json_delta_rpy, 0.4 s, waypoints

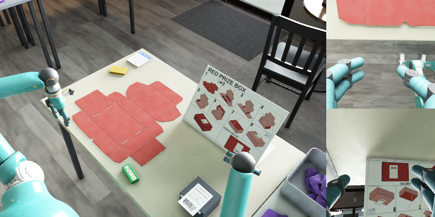R 763 -203 934, 53 22 -82, -30 95 7, 98, tips 0 -58 146, 12 57 147, -12 57 147. L 347 455 947, 0 0 -100, 0 -100 0, 52, tips 0 35 146, 12 -34 146, -12 -34 146. Base. Camera 91 -480 1913, 47 52 -72, 75 -66 2

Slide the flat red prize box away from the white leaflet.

{"right": {"position": {"x": 0.0, "y": -0.1, "z": -0.1}, "thumb": {"thumb_x": 0.0, "thumb_y": -0.2, "thumb_z": 0.0}, "index": {"index_x": 0.0, "index_y": 0.4, "index_z": 0.0}, "middle": {"middle_x": 0.0, "middle_y": 0.4, "middle_z": 0.0}}, "left": {"position": {"x": 0.0, "y": -0.1, "z": 0.0}, "grip": 0.42, "thumb": {"thumb_x": 0.0, "thumb_y": 0.3, "thumb_z": 0.0}, "index": {"index_x": 0.0, "index_y": -1.0, "index_z": 0.6}, "middle": {"middle_x": 0.0, "middle_y": -1.0, "middle_z": 0.6}}, "base": {"forward": -6.2, "left": 67.4, "turn_left": 0.4}}
